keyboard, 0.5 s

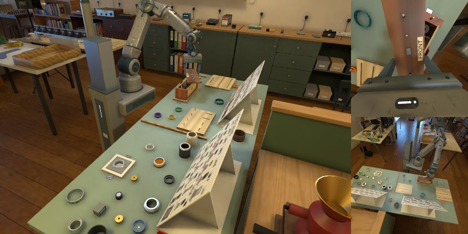R 116 527 1351, 0 100 0, -100 0 -3, 77. Base. Camera 680, 1 54 84, 100 -2 0

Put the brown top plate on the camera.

> a12 f25 w14 e23 x10
